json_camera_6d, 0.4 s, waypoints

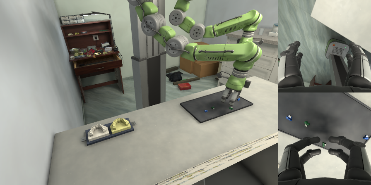R 449 47 772, 2 84 55, 68 -41 60, 19, tips 18 -18 131, 18 17 131, -18 17 131, -18 -17 131. L 689 -223 1040, 8 86 50, -66 42 -62, 126, tips 18 74 147, 18 -74 147, -18 -74 147, -18 74 147. Base. Camera 504, -7 -86 -50
{"right": {"position": [0.449, 0.047, 0.772], "rotation": [-0.730, -0.366, 0.577, 0.683, -0.411, 0.604], "gripper": 0.019, "thumb": [0.018, -0.018, 0.131], "index": [0.018, 0.017, 0.131], "middle": [-0.018, 0.017, 0.131], "ring": [-0.018, -0.017, 0.131]}, "left": {"position": [0.689, -0.223, 1.040], "rotation": [0.746, 0.287, -0.601, -0.662, 0.421, -0.620], "gripper": 0.126, "thumb": [0.018, 0.074, 0.147], "index": [0.018, -0.074, 0.147], "middle": [-0.018, -0.074, 0.147], "ring": [-0.018, 0.074, 0.147]}, "base": [0.000, 0.000, 0.000]}

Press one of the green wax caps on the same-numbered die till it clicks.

{"right": {"position": [0.449, 0.049, 0.773], "rotation": [-0.730, -0.362, 0.580, 0.683, -0.412, 0.602], "gripper": 0.019, "thumb": [0.018, -0.018, 0.130], "index": [0.018, 0.017, 0.130], "middle": [-0.018, 0.017, 0.130], "ring": [-0.018, -0.018, 0.131]}, "left": {"position": [0.689, -0.223, 1.040], "rotation": [0.746, 0.287, -0.601, -0.662, 0.422, -0.620], "gripper": 0.126, "thumb": [0.018, 0.074, 0.147], "index": [0.018, -0.074, 0.147], "middle": [-0.018, -0.074, 0.147], "ring": [-0.018, 0.074, 0.147]}, "base": [0.000, 0.000, 0.000]}
